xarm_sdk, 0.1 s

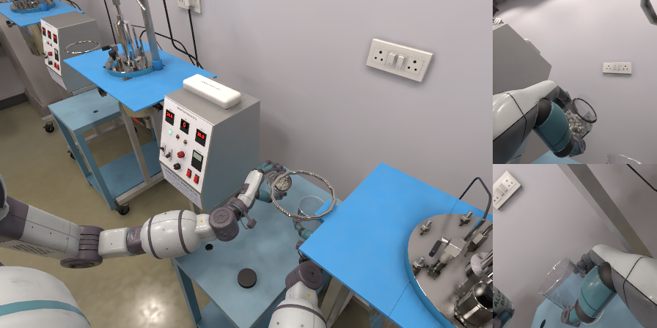R 846 -142 732, 53 82 -24, 84 -54 0, 84, tips 21 6 154, 29 110 155, 6 111 154. L 826 -13 844, 89 -31 -34, -46 -57 -68, 58, tips 20 -18 153, 30 -95 154, 6 -99 155. Camera 229 -437 1579, 53 52 -67, 70 -72 -1
right.set_servo_cartesian([845.6, -142.4, 732.5, -179.7, -76.2, 56.9])
right.set_gripper_position(602)
right.move_thumb(21.3, 6.0, 153.5)
right.move_index(29.5, 110.5, 154.9)
right.move_middle(5.6, 110.9, 154.4)
left.set_servo_cartesian([825.8, -13.1, 843.7, -116.2, -40.3, -91.7])
left.set_gripper_position(418)
left.move_thumb(20.0, -17.8, 153.2)
left.move_index(30.0, -94.9, 154.5)
left.move_middle(6.0, -98.5, 154.6)

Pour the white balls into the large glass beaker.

right.set_servo_cartesian([845.5, -142.3, 732.8, -179.8, -76.2, 57.1])
right.set_gripper_position(499)
right.move_thumb(23.4, 38.9, 150.5)
right.move_index(28.9, 89.3, 154.0)
right.move_middle(5.9, 98.7, 153.4)
left.set_servo_cartesian([868.6, -19.5, 834.8, -125.7, -33.6, -84.3])
left.set_gripper_position(313)
left.move_thumb(23.7, -52.1, 146.3)
left.move_index(29.6, -73.7, 150.4)
left.move_middle(6.3, -85.7, 151.6)
